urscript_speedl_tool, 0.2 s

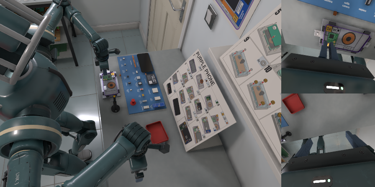R 8 723 218, 0 100 0, 22 0 -98, 110. L -170 953 802, 0 100 0, 21 0 -98, 8. Base. Camera 1004, 3 82 57, 100 -4 0

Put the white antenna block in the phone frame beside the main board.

speedl(in_tool([0.000, 0.000, 0.000, 0.00, 0.00, 0.00]), a=5) # right
rq_move(0) # right
speedl(in_tool([-0.035, -0.034, 0.047, 0.00, 0.00, 0.00]), a=5) # left
rq_move(236) # left
set_base([0.000, 0.000, 0.00])
